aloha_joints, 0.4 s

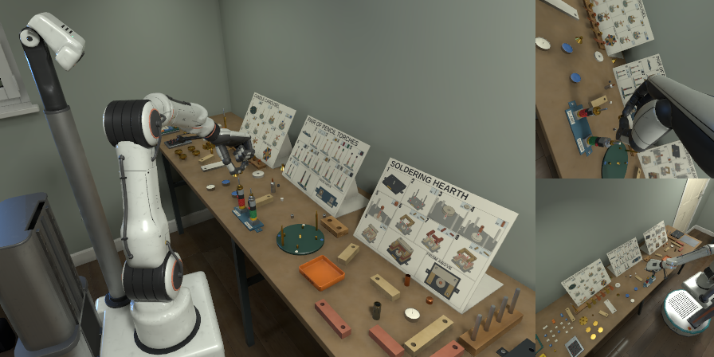R joints -67 7 106 -61 55 29, 399 475 199, 26 -28 -92, 73 68 1, 0, tips 25 53 155, 26 78 157, 9 63 94, -14 59 84, -30 58 76. Torso joints 457. Base. Camera 153 -734 827, 24 85 -48, 95 -30 -7
[-1.168, 0.127, 1.846, -1.056, 0.954, 0.500, 0.00, 0.025, 0.053, 0.155, 0.026, 0.078, 0.157, 0.009, 0.063, 0.094, -0.014, 0.059, 0.084, -0.030, 0.058, 0.076, 0.457, 0.000, 0.000, 0.000]

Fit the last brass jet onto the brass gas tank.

[-1.207, 0.184, 1.817, -1.063, 0.934, 0.541, 0.00, 0.025, 0.056, 0.154, 0.027, 0.075, 0.155, 0.009, 0.063, 0.094, -0.014, 0.059, 0.084, -0.030, 0.058, 0.076, 0.457, 0.000, 0.000, 0.000]
